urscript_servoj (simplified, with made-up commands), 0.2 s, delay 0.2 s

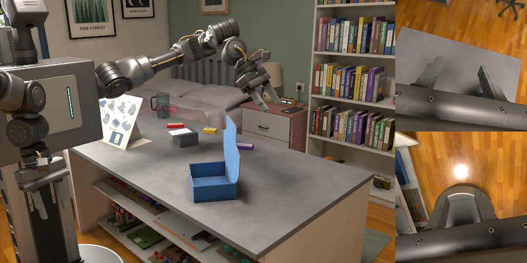R joints 116 9 -111 142 -64 -8 37, 360 -98 757, 19 7 -98, 6 -100 -6, 44. L joints 145 75 -125 108 -75 -10 -59, 529 564 926, 62 15 -77, 8 -99 -13, 64. Torso joints 513. Base. Camera 1198 -363 1209, -70 64 -31, 68 73 -3
right: servoj([2.0163, 0.1542, -1.9388, 2.4834, -1.1147, -0.1347, 0.6396])
right: rq_move(152)
left: servoj([2.5261, 1.3164, -2.1781, 1.8890, -1.3125, -0.1686, -1.0342])
left: rq_move(106)
set_torso([0.513])
set_base([0.000, 0.000, 0.0000])

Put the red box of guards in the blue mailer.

right: servoj([2.0120, 0.1590, -1.9407, 2.4747, -1.1138, -0.1320, 0.6266])
left: servoj([2.5185, 1.3101, -2.1808, 1.8810, -1.3049, -0.1676, -1.0361])
set_base([-0.029, 0.000, 0.0032])
